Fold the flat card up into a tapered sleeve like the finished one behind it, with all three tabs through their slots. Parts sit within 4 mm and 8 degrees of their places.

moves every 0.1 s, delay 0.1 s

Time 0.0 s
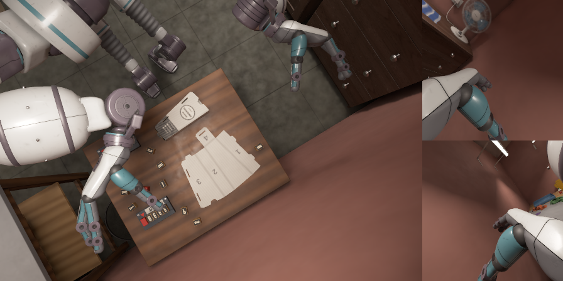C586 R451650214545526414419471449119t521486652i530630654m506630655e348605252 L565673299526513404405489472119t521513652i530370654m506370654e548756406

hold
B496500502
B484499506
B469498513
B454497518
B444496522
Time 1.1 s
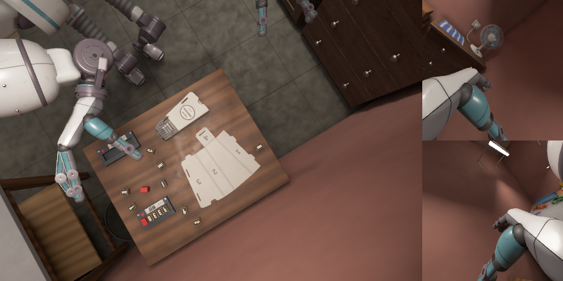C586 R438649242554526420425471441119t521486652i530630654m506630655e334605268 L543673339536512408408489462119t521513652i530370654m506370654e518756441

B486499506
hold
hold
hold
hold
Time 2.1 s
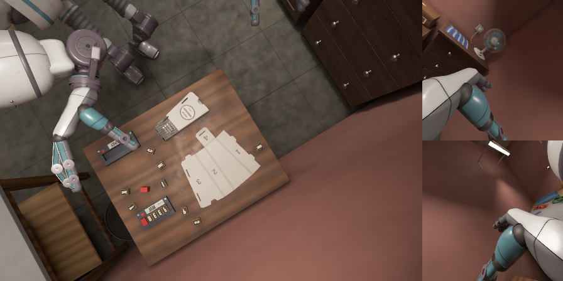C586 R437650246555526421426471439119t521486652i530630654m506630655e330605271 L540673345538513408409489461119t521514652i530370654m506370654e510756448

hold
hold
Li498500500m500515500
Li495500500m500548488
Li493500499m502568459
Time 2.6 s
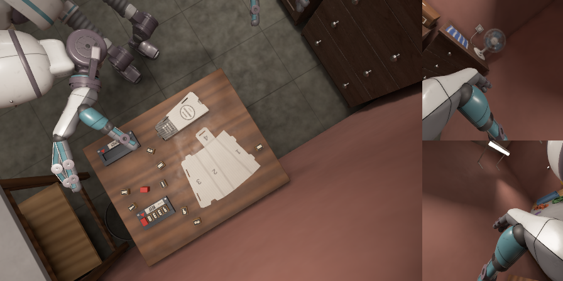C586 R437650246555526421426471439119t521486652i530630654m506630655e330605271 L540673345538513408409489461118t521514652i529370654m506380655e510756448

Li494500499m503555442
Lm503526454
hold
Lm500501494
hold
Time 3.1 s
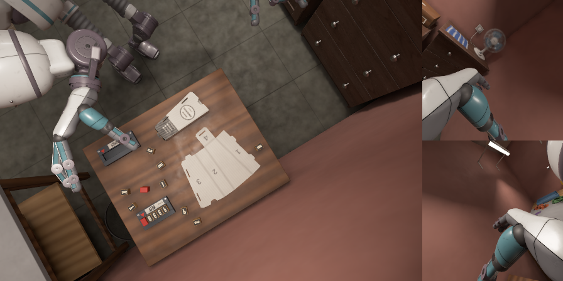C586 R437650246555526421426471439119t521486652i530630654m506630655e330605271 L540673345538513408409489461085t521514652i522371653m509446594e510756448

hold
Le504494506
Le512484517
Le517476524
Le518472526
Le517471526
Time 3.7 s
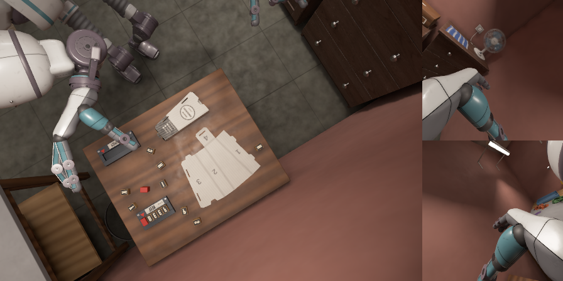C586 R437650246555526421426471439119t521486652i530630654m506630655e330605271 L540673345538512408409489460085t521514652i522371653m508446593e514750454

Le516470525
Le515469523
Le510476517
hold
hold
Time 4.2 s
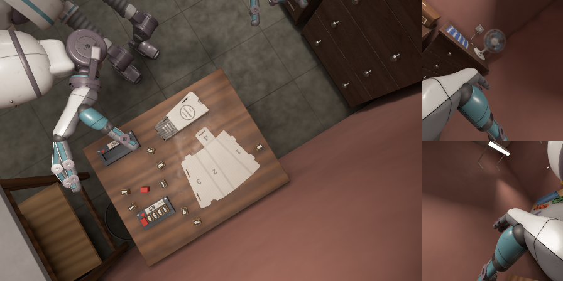C586 R437650246555526421426471439119t521486652i530630654m506630655e330605271 L540673345538512408409489460085t521514652i522371653m508446593e522736465

hold
hold
hold
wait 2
Ri498500500m500484500
Ri495500500m500452488
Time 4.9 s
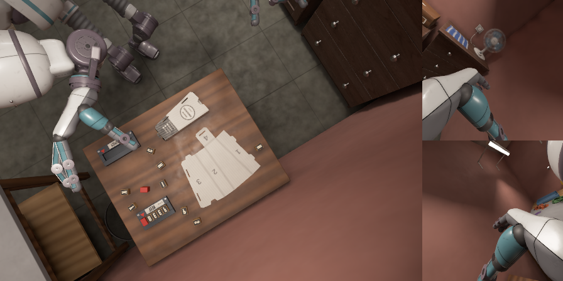C586 R437650246555526421426471439119t521486652i530630654m506630655e330605271 L540673345538513408409489461085t521514652i522371653m508446593e522736466

Ri493500499m502432459
Ri494500499m503446442
Rm503474454
hold
Rm500499494
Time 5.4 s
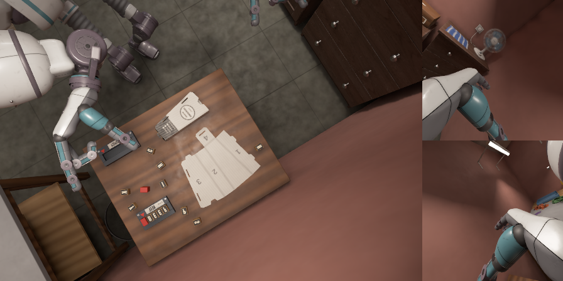C586 R437650246555526421426471439085t521486652i522629653m509555596e330605271 L540673345538513408409489461085t521514652i522371653m508446593e522736466

hold
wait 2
R499501499501500500500
R499504498503500499500
R497507496504500499500e495502500
R496511494506501498500e493501501
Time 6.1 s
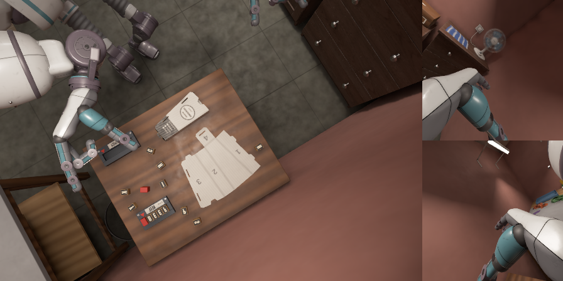C586 R436651245555528421426473439085t521486652i522629653m508554593e330606271 L540673345538513408409489461085t521514652i522371653m508446593e522736466

R495514492509501498500e490503501
R494517491511501497500e487506499
R493520491513501496500e485507499
R492524492515501495500e484508499
R492527493517501494500e481510499
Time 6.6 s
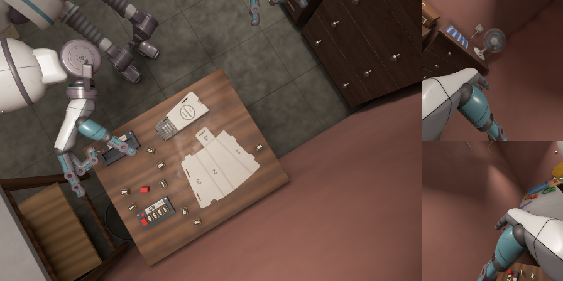C586 R433660241556538426424489436085t521486652i522629653m508554593e324608271 L540673345538513408409489461085t521514652i522371653m508446593e522736466

R492529495519502492500e480511499
R492532497522502490500e479514499
R494533500524503489500e478515498
R495534503526503487500e477517499
R497535507527504486500e476519498
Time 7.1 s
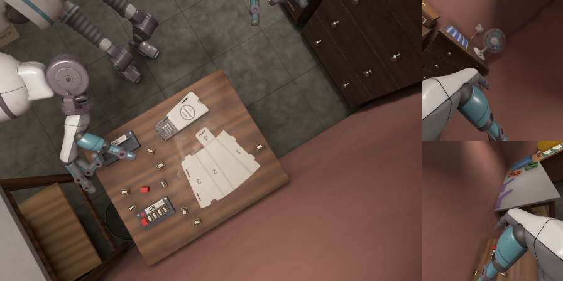C586 R430677241561553441422526442085t521486652i522629653m508554593e314614270 L540673345538513408409489461085t521514652i522371653m508446593e522736466

R501533512529504484500e476521498
R505530517531505482500e476524497
R509526521532506479500e476526497
R512521524534507478500e477528497
R516515527535508477500e479531496
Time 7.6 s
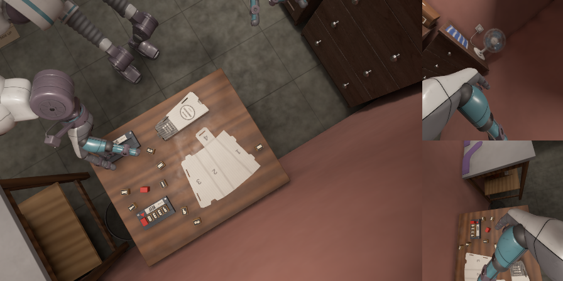C586 R433693250575555464436573477085t521486652i522629653m508554593e303626269 L540673345538513408409489461085t521514652i522371653m508446593e522736466

R521507528537509475500e481534495
R525499528538510474500e482535495
R527489525539511474500e484537494
R528481523540512474500e487540493
R528473517541513473500e489542493
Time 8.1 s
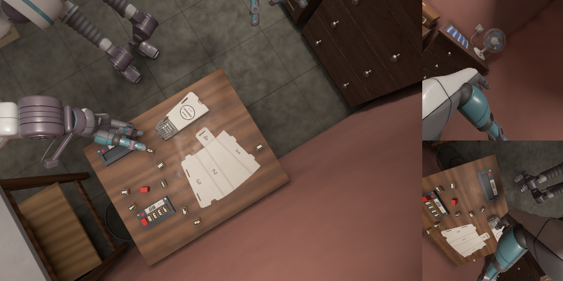C586 R446692264591535477477587543085t521486652i522629653m508554593e294641267 L540673345538513408409489461085t521514652i522371653m508446593e522736466

R528468510542514474500e492545491
R527463503544514475500e496545490
R525460495545515476500e500545490
R523460486545515477500e502545490
R521462479545515478500
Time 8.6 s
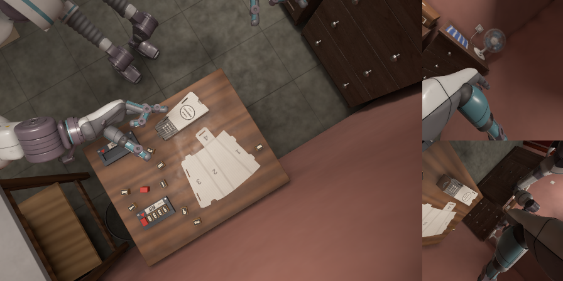C586 R459673266594514468527531591085t521486652i522629653m508554593e291660263 L540673345538513408409489461085t521514652i522371653m508446593e522736466

R519466472545515480500
R517473467546515483500
R517480463546515485500
R517489462545514487500
R518497462544513490500
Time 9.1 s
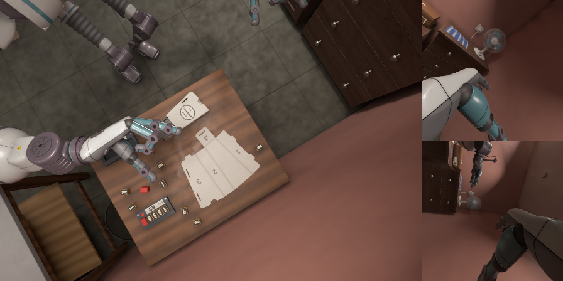C586 R467659249587519454548447570085t521486652i522629653m508554593e295679258 L540673345538513408409489461085t521514652i522371653m508446593e522736466

R518506465544513493500
R519513469543512495500
R520521474541511497500
R520527480539510499500
R520532486538509502500
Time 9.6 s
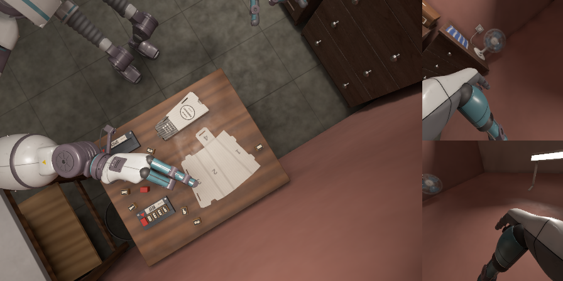C586 R476666233581545462549413501085t521486652i522629653m508554593e307692253 L540673345538513408409489461085t521514652i522371653m508446593e522736466

R521534494536507504500
R521535501534506505500e528514492
R520535506531506507500e527512493
R518534510528505508500e527508494
R516532515526504509500e525505494
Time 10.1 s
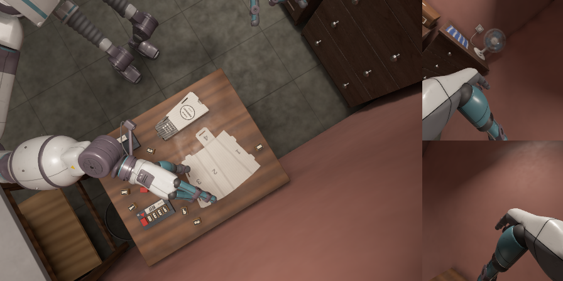C586 R486685233573568489553434446085t521486652i522629653m508554593e322701249 L540673345538513408409489461085t521514652i522371653m508446593e522736466

R514531518524503509500e524505495
R513527520522502510500e524503495
R511524521519502510500e522502496
R508521522517501510500e521503497
R506519521515501509500e517501497
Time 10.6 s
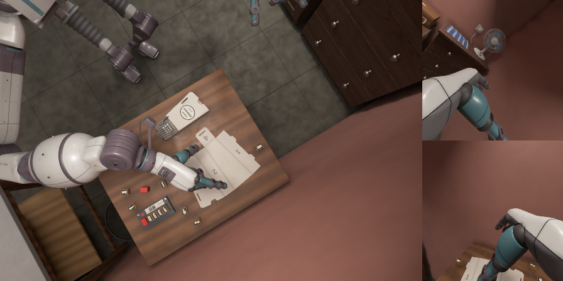C586 R492700244561578515557470423085t521486652i522629653m508554593e334703246 L540673345538513408409489461085t521514652i522371653m508446593e522736466

R505516519512500508500e516501498
R504513517510500507500e514500498
R503510515508500507500e512499498
R502509512507500506500e509498498
R502504509505500504500
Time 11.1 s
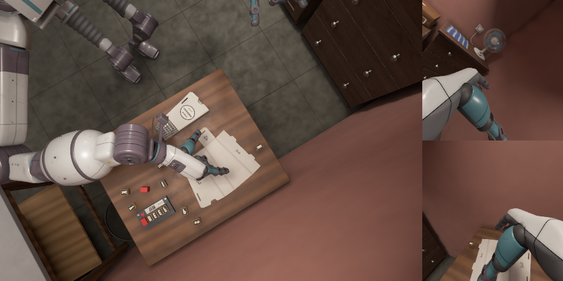C586 R494708253550581531559494420085t521486652i522629653m508554593e342704245 L540673345538513408409489461085t521514652i522371653m508446593e522736466

R501504506503500503500
hold
hold
hold
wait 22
R502504498t500501500i500495501 L500500495503502498500t500499500i500505501
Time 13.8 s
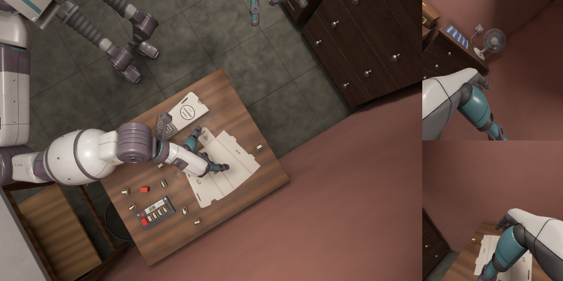C586 R494709255548581534559499419085t521486652i522629653m508554593e344703244 L540673345538513408409489461085t521514652i522371653m508446593e522736466

R504509495t500504501i500489502 L500500489506505496500t500496501i500511502
R507516491t500507502i500487502 L500500482509509494500t500493502i500513502e505487506
R508521489t500509501i500487501 L499501477511512492500t500491501i500513501e506484507
R509523489t500511500i500494500 L499502475512513491500t500489500i500511500e507484506
R508524490t500511500i500495500 L499504474513513490500t500489500i500511500e507485504
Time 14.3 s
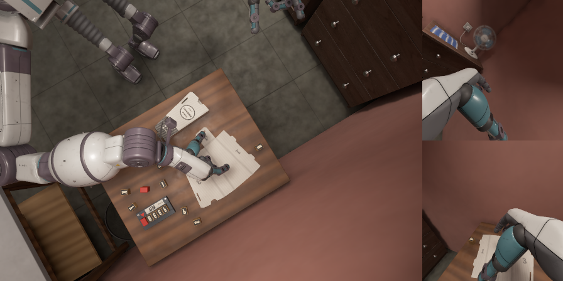C586 R497715252548581534559499419071t522493654i522615655m508554593e345706245 L539673338529521407404501471071t522507654i522385655m508446593e524731467

R508524491500500499500t500510500i500496500 L499504473512513490500t500490500i500510494e507484503
R506525492t500503500i500494500m500500499 L499506473512513491500t500490500i501511488e506485500
R505525493t500513501i501483500m500500496 L499509473513513491500t500491499i500505492
R505525494t500501500i499500500m500499500 L499509473513514491500t500490493i501503492
R504527495t499501500i499505500m500500501 L499510473513514491500t501490486i501503494
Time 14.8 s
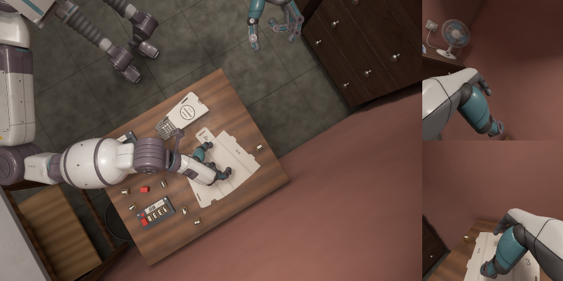C586 R501727248548581534559499420052t522507654i522604655m508555592e346710246 L538678324513539409402521495045t522490653i523403645m508446593e528724467

R504525496 L499512472513513491500t502490490i500502499m500500499
R502520497 L498513471512513490500t501489500i502510495m500500497e507484490
R501513498 L498514471512513490500t500501500i501500498m500500499e507484489
L498515471513513491500t500500496i500499500m500500501e508482486
R500502500 L497516471513513491500t500495495i500503501m500500499
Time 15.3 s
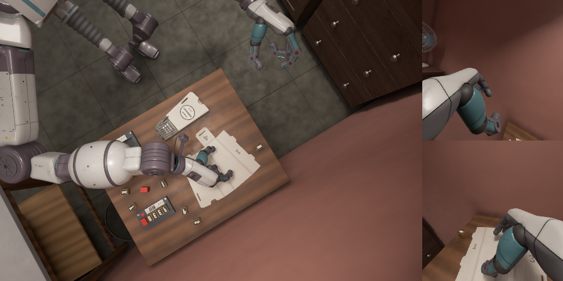C586 R502738246548581534559499419053t521508654i521608655m508554593e346715247 L537685309501558418409535524027t524476645i525411638m508446591e531716462

L497517470512513491500t499503498i499498500m500500501
L498518470512513491500t500502499i500499499
L498519470513513491500t500498498i500502498m500500499
L497520470513513490500t501501496i500498499m500500501e505481475
L496521469513513490500m500500501e504481473
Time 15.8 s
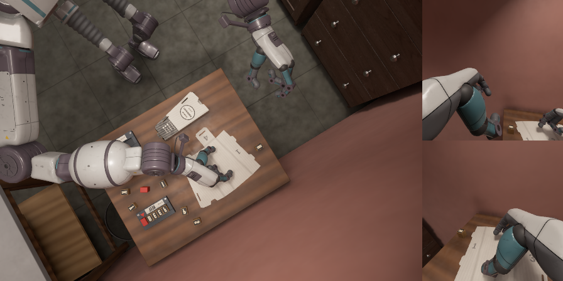C586 R502739246548581534559499419053t521508654i521608655m508554593e346715247 L535695295495575434424540552029t523477639i524408638m508446592e534708451

L497522469513513491500t500503499m500500501e503483471
L497522469512513491500e502483469
L497524469512513491500e500485467
L497524469513512490500
L496524469513512490500
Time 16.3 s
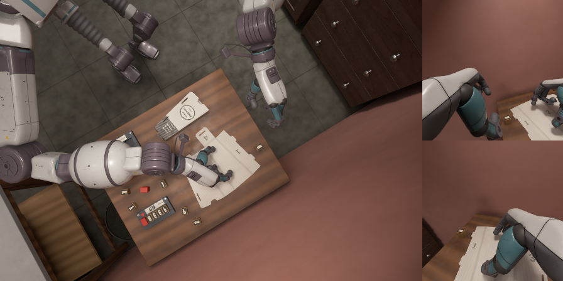C586 R502739246548581534559499419053t521508654i521608655m508554593e346715247 L533708280495589454446536576032t523478637i524405638m508446593e535699436

L496525468513512491500
L496527468512512491500
L496531468512513491500
L496536468512513490500e489493458
L496541468512512490500e486495456
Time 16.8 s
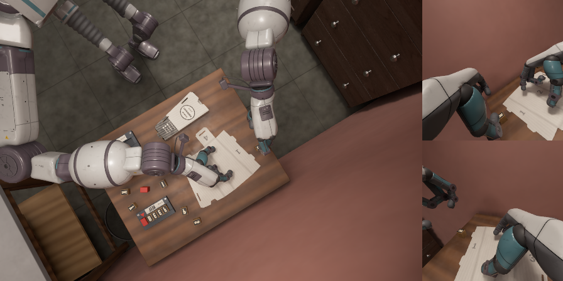C586 R502739246548581534559499419053t521508654i521608655m508554593e346715247 L532722264503597476471524593032t523478637i524405638m508446593e532694415

L496544470512511491500e484499457
R500500500 L496536476509509493500
L498525484506506495500
L500511493
L500504499
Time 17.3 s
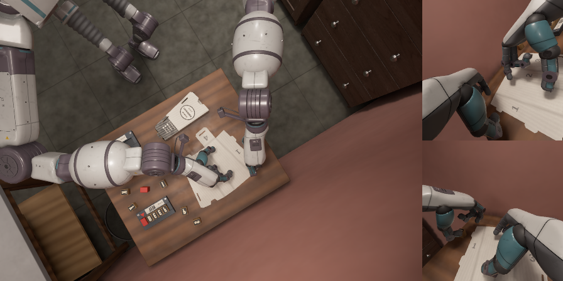C586 R502739246548581534559499419053t521508654i521608655m508554593e346715247 L530741251514599493491508599032t523478637i524405638m508446593e525694395

hold
hold
R497508500 L498511498
R495515500 L496521498
R496518500e493501501 L496524499
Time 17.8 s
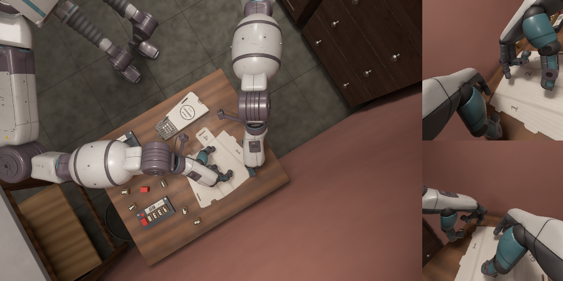C586 R502740246548581534559498419053t521508654i521608655m508554593e346715247 L530743251514599493491508599032t523478637i524405638m508446593e524695395

R498514500 L499516499
R499511500501499501500 L500511499
R500509500 L499508499
R501510500501500501500t499499499 L497505497
R501511500501500501500 L496505495t501500500
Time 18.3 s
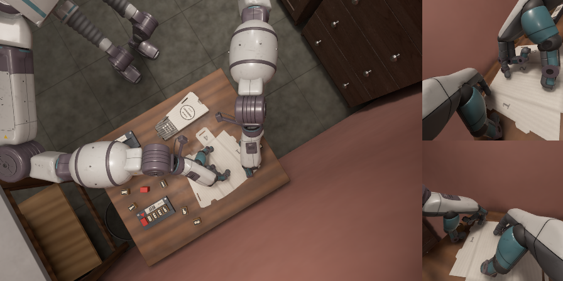C586 R501746246547581535560500420053t523508654i521608655m508554593e344716248 L529751251514599493491508599032t523478637i524405638m508446593e523699394

Rt498501500i500497500 L495505493
R501511500501500501500t498506500i500493500m500500496 L496505493t502500500
Rt498505500i500495500 L497505494500500500500
R502510501t498503500i500496500m500500496 L497505495t504500500
Rt498502500i500497500m500500496 Lt505499500
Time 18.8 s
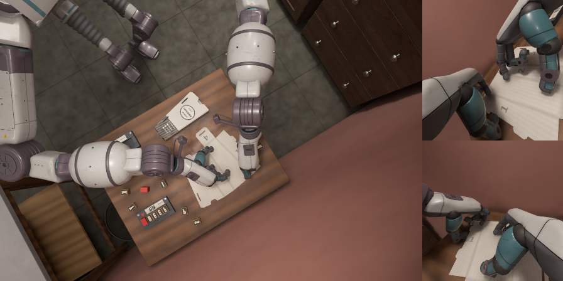C586 R500746246548580536560500420053t524508653i522609655m508555590e344716248 L527751249515599494492508599033t521479636i524405638m508446593e522699392

Rt498501500m500500498
Ri499498500 Lt506499500
Rm500500502 Lt507498500
Rt498500500
R502512501m500500502 Lt508498500
R502513501i500499500m500500502 L497504496
R502514501 L498500497t508498500
L499496498t509498500e502493501
